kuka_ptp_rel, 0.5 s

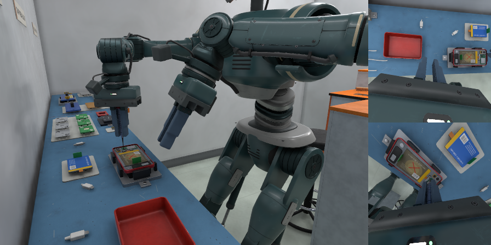R joints 91 13 -92 84 -89 89 -166, 472 -5 88, -1 0 -100, 84 -55 -1, 9. L joints 84 69 -81 131 -112 75 53, 437 232 135, 49 -11 -87, -20 -98 1, 16. Torso joints 378. Base. Camera 592 629 290, -42 -86 -28, -90 44 -2

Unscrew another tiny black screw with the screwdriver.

R: GRIP(0.0)
